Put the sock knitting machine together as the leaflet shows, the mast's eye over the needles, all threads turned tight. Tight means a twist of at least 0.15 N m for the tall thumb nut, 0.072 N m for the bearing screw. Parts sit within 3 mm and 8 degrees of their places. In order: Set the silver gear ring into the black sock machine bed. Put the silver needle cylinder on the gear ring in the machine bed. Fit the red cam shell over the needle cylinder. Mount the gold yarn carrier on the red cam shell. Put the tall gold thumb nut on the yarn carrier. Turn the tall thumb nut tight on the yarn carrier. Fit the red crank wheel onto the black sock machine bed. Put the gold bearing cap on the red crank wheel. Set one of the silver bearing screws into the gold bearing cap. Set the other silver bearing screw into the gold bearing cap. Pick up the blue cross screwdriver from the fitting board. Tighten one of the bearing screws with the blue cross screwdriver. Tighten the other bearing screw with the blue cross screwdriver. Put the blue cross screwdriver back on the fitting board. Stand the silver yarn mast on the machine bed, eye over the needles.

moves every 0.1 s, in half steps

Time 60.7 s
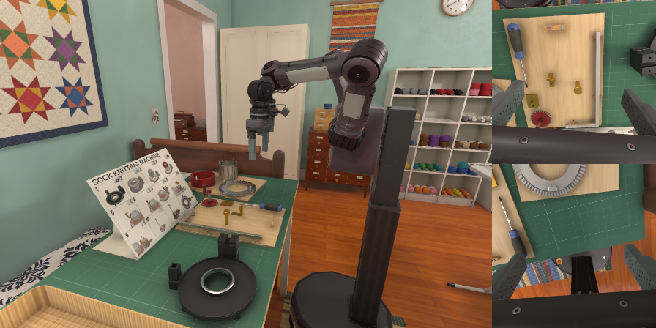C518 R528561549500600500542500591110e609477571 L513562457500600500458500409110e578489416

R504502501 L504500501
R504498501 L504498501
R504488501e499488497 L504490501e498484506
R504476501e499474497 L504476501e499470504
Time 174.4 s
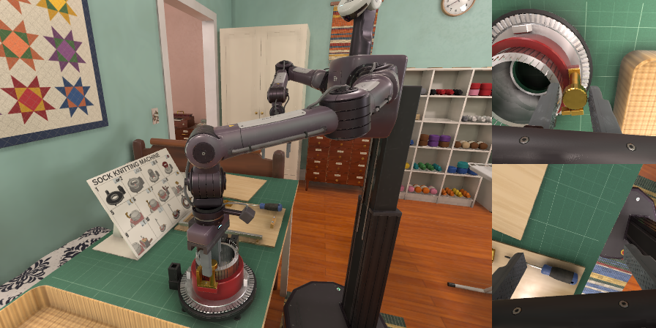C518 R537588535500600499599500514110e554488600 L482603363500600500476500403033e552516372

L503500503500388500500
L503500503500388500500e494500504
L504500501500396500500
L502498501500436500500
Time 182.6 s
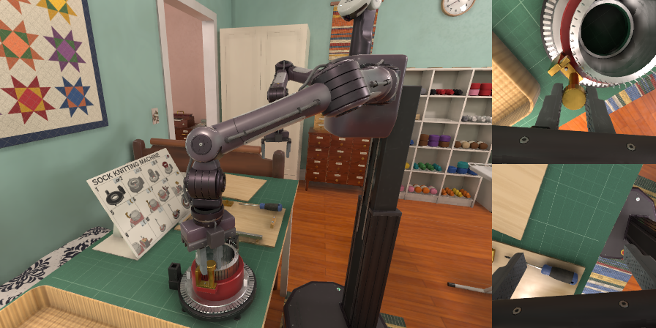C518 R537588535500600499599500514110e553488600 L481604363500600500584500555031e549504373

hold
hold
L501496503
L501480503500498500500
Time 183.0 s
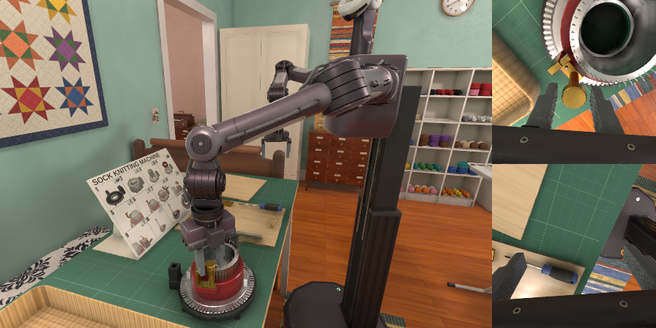C518 R537588535500600499599500514110e553488600 L481603362501600500584500555036e549504373

L500464504
L502456512
L507454526499504502500
L513464553500506500500
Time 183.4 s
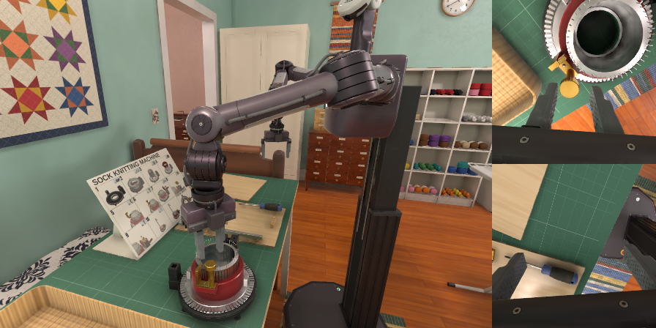C518 R537588535500600499599500514110e553488600 L481593366500600500584500554036e551500371

L518476578500508500500
L520486601500512500500
L522494612500514500500
L523498617500514500500
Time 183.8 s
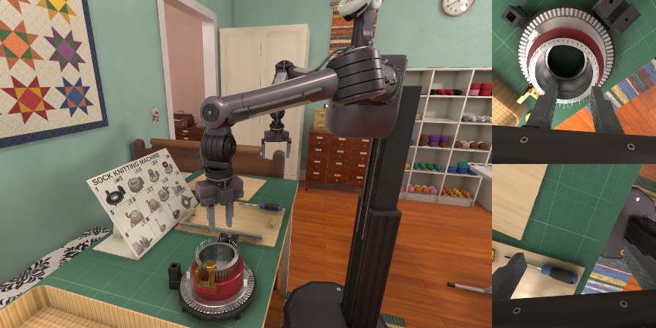C518 R537588535500600499599500514110e554488600 L486590389500600500589501546036e554498370

L523500617500514500500
L523500615501514498500e472490521
L524498613501514498500e465488529
L521494603502512501500
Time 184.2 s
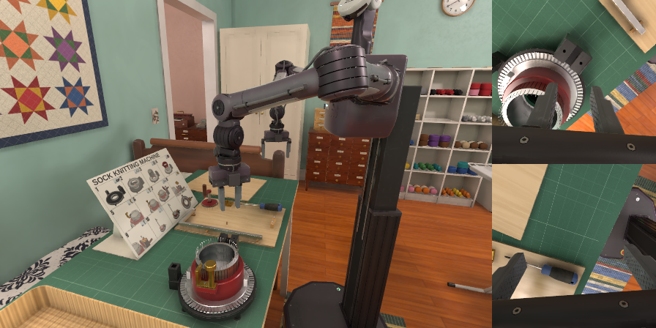C518 R537588535500600499599500514110e553488600 L490590414500600500593500536036e548497374

L519494587502508501500e469488531
L514494562500506500500e474478526
L509494538e480482522
L506498517
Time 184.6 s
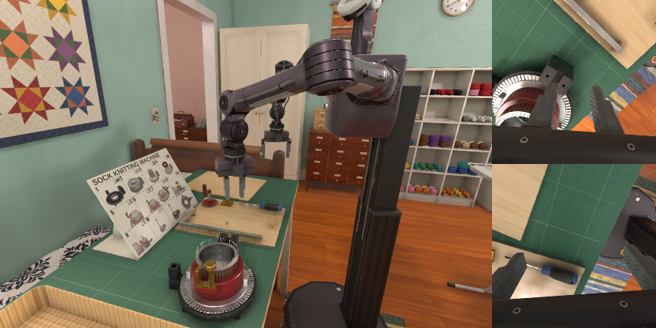C518 R537588535500600499599500514110e553488600 L492588426500600500594500533036e544494379

hold
hold
hold
L502500501
hold
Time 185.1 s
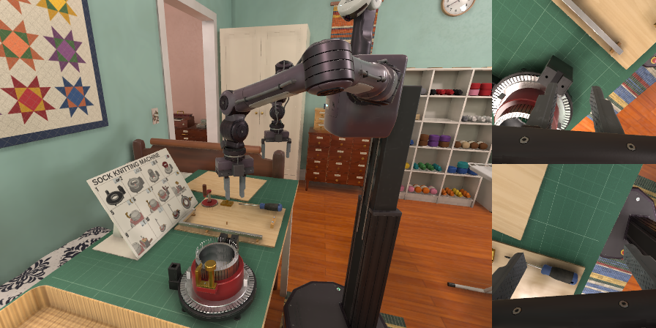C518 R537588535500600499599500514110e553488600 L492588426500600500594500533036e543494379

B501502500
B502509499
B504517498
B506526497
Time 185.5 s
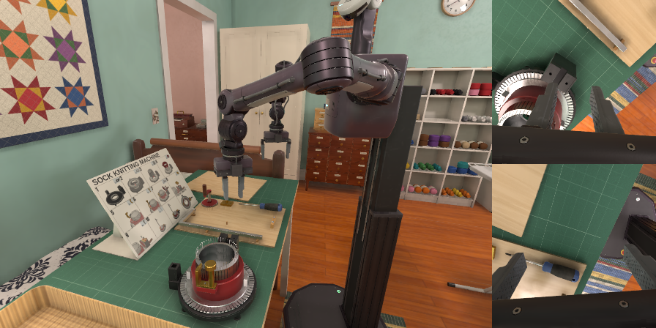C518 R536588532500600499599500513110e553488596 L491588423500600499595501532036e542494375

B507534496
B509541495
B510546495
B512551494
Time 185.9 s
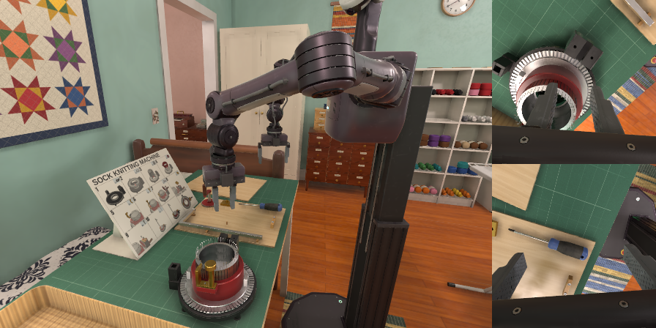C518 R532588513500600499599500512110e549488580 L485588405500600500595500531036e536494359

B513555493
B513557493
B513558494
B513558494
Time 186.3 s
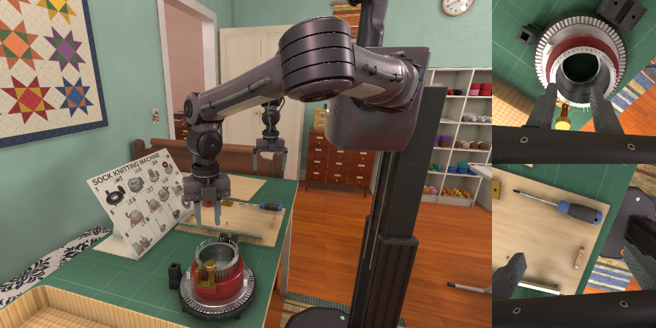C518 R525588489500600499600500510110e545488556 L476588382500600500596500529036e526494336

B513558493
B512555493
B512551494
B511546495
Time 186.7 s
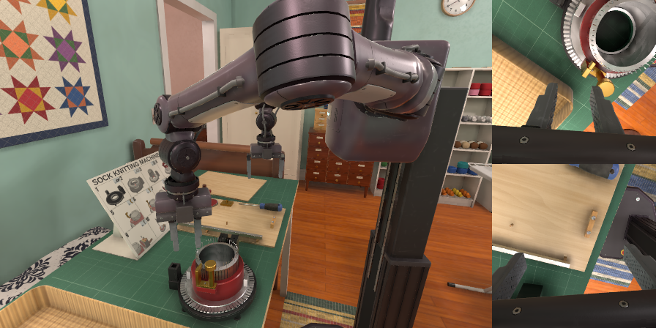C518 R519588467500600500600500508110e540488533 L467588361500600500596500527036e517494313

B509541495
B507533496
B506526497
B504518498
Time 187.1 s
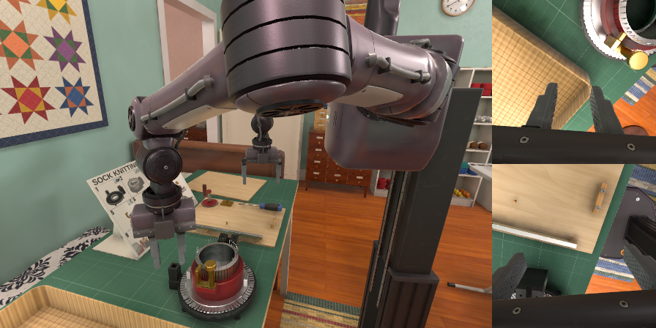C518 R515588454500600500600500506110e536488519 L462588349500600500597500526036e510494299

B502509499
hold
hold
hold
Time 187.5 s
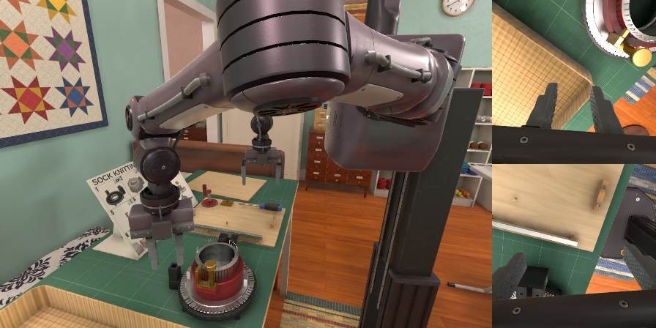C518 R515588454500600499600500506110e536488517 L462588349500600500597500526036e509494297

hold
hold
R491504507498510499460
R480508522497524501460
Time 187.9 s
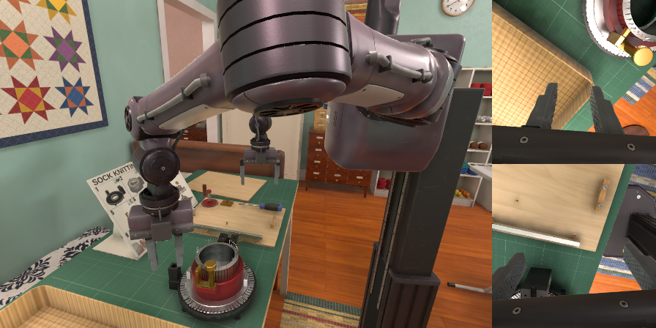C518 R513589455500600499600500501110e536488518 L462588348500600500597500526036e509494297

R470510538495540502460 L503500503
R464512546491552501460
R461512549490560498460
R459510548490566498460
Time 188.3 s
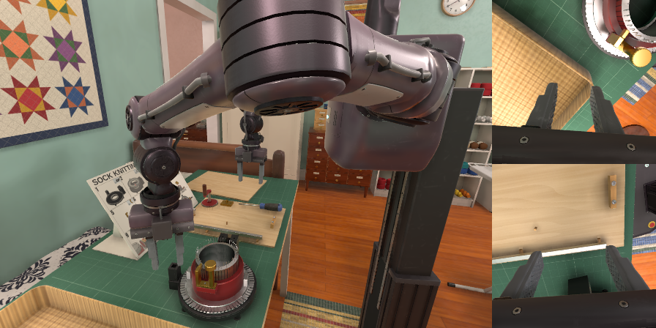C518 R504591465499600492592498460070e545492524 L462588348500600500597500526036e509494297

R461508545489566496464
R462508541489566496500e523504511
R466506538489568496500
R467506539488568493500
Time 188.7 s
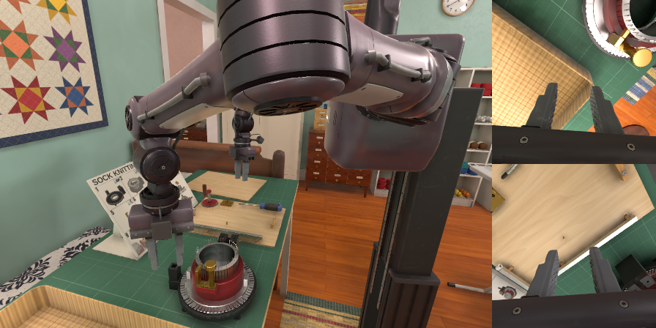C518 R496592474497599484559489420034e551495527 L462588348500600500597500526036e509494297

R467506539488566491500
R468506537489566489500
R469506535487566489500
R469506535487564489500
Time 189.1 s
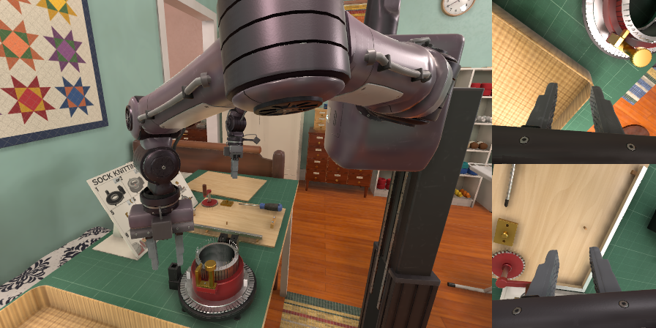C518 R488593483496597477511477403034e554498528 L462588348500600500597500526036e509494297

R469506535488564487500
R471506536487564484500
R469504535487564484500e487500495
R469506535488564482500
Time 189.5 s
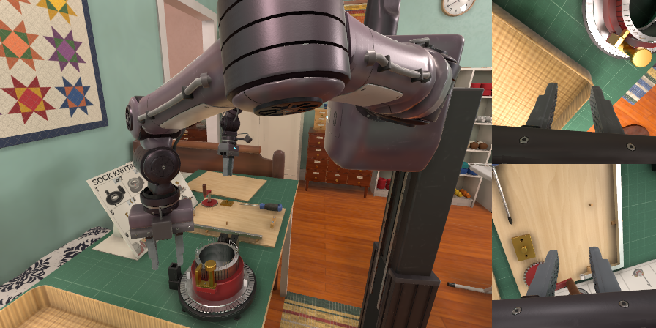C518 R482594490495595470466470411034e553499528 L462588348500600500597500526036e509494297

R466504536486564481500
R468506537487564480500
R468506537487562480500
R467506539485562479500
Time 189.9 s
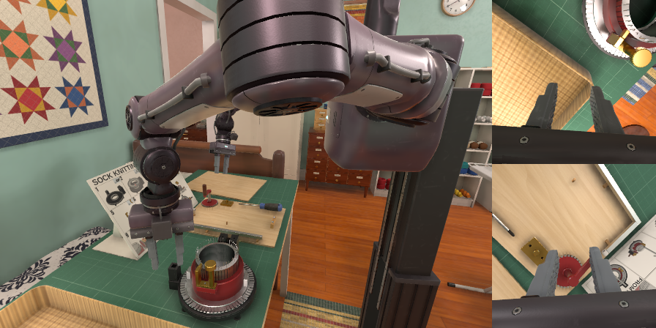C518 R473595500493592462420472447034e549502526 L462588348500600500597500526036e510494297

R465508540485562477500
R462508541486562475500
R460512542485560473500
R458518539485556473500
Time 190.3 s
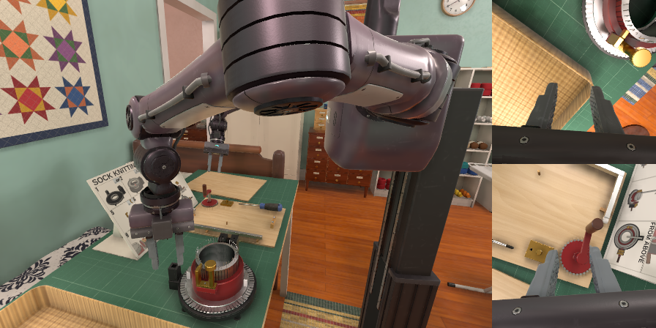C518 R464598509492589454401487492034e540506522 L462588348500600500597500526036e510494297

R464526526487548478500
R473530513491538484500
R486532499496524490500
R496528488498514493500
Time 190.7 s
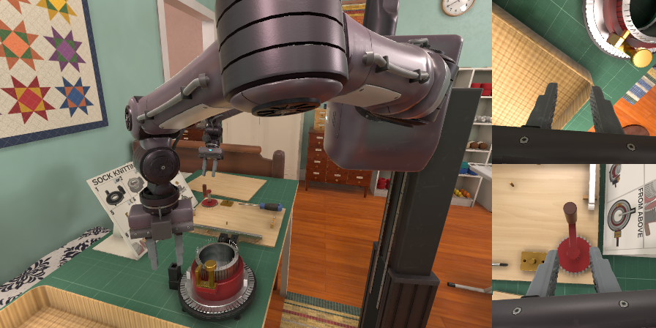C518 R458603512491587451401499517034e530513513 L462588348500600500597500526036e510494297

R503516488499506497500
hold
hold
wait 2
R503500497
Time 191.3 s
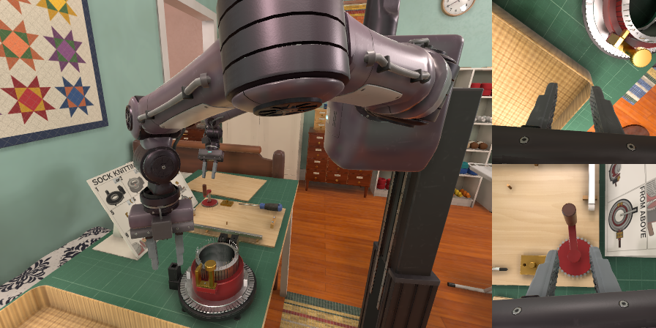C518 R458605511490587451402500519034e529514513 L462588348500600500597500526036e510494297

R504500495
hold
hold
hold
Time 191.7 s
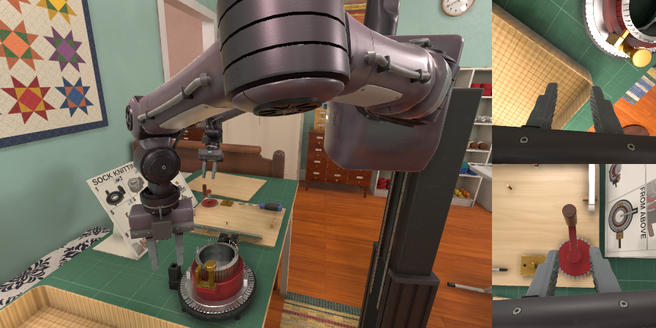C518 R458605510490587451402500519034e529514513 L462588348500600500597500526036e510494297

R504514491
R503530482
R501542475
R500548472
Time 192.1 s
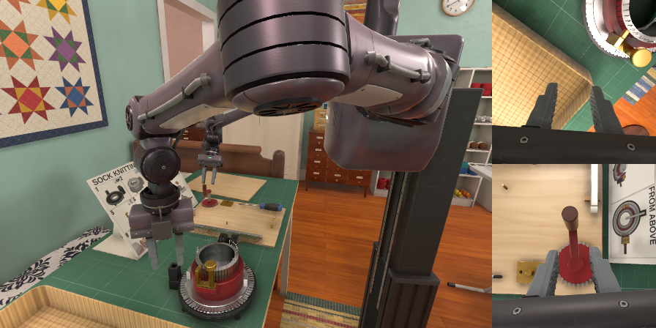C518 R458612507491587451402500519034e529517511 L462588348500600500597500526036e510494297

R500546472
R499540476
R499530480
R502522484
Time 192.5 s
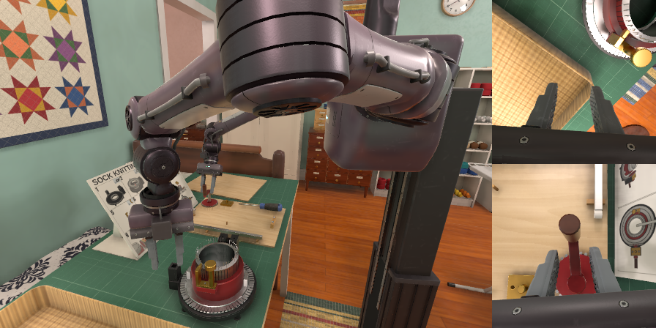C518 R457620502491587451402500519034e527523508 L462588348500600500597500526036e510494297

R501512492
hold
R505500498
R505500498
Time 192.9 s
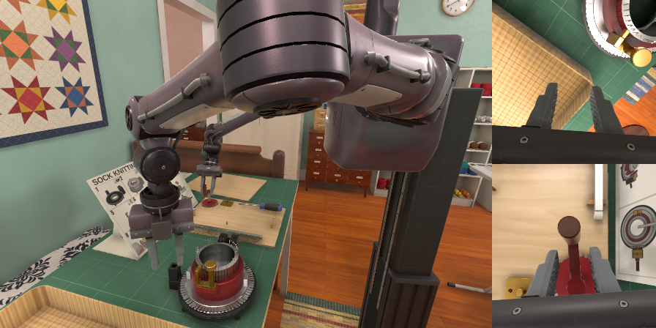C518 R457622501490587451402500519034e526524507 L462588348500600500597500526036e510494297

R505500498500500500466
hold
hold
R503500499
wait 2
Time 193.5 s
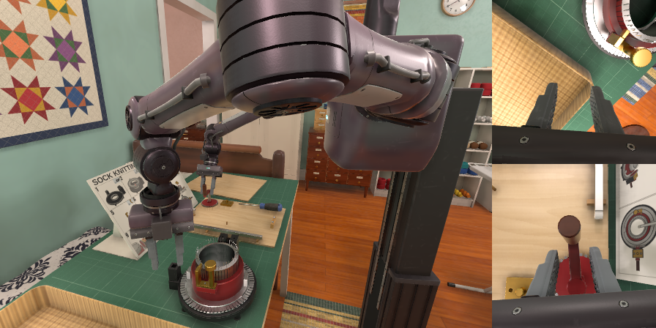C518 R457622501490587451402500519034e526524507 L462588348500600500597500526036e510494297

hold
hold
hold
hold
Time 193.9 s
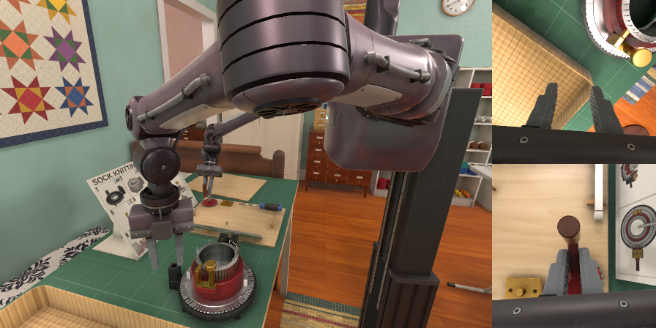C518 R457622501490587451402500519012e526524507 L462588348500600500597500526036e510494297

hold
hold
R503480497501494503500
R505462493500488506500
R510454476498476516500
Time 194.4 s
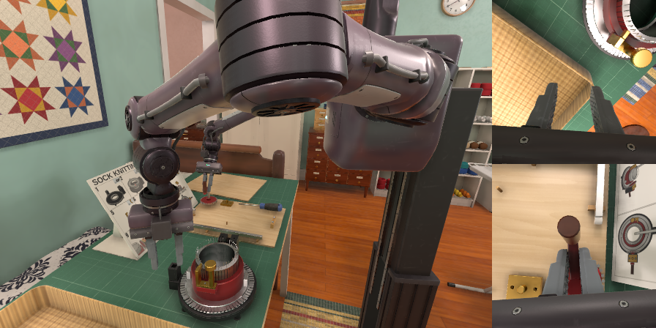C518 R457617500491586450401496512012e528521510 L462588349500600500597500526036e510494297

R521460457497464523500e532464539
R528468440496454531500
R531480428496446537500
R530488426495442539500
